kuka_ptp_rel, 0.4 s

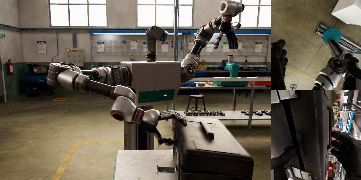R joints 108 65 -118 118 132 -9 -42, 627 -210 182, 51 79 -34, 19 29 94, 71, tips 0 -47 145, 23 42 146, 0 42 147, -23 42 146. L joints 24 141 5 98 -36 111 -81, 271 401 521, 0 0 -100, 0 -100 0, 126, tips 0 76 145, 23 -74 147, 0 -74 147, -23 -74 147. Torso joints 753. Base. Camera 1278 -707 481, -89 43 -17, 44 90 0

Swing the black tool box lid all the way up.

R: PTP_REL {A1 12.86, A2 -5.34, A3 -5.27, A4 -1.07, A5 1.83, A6 -1.08, A7 8.22}
R: GRIP(54.1)
R: SET_thumb({thumb_x 0.0, thumb_y 2.1, thumb_z -0.3})
L: PTP_REL {A1 -0.22, A2 0.07, A3 0.07, A4 -0.05, A5 0.04, A6 -0.10, A7 0.00}
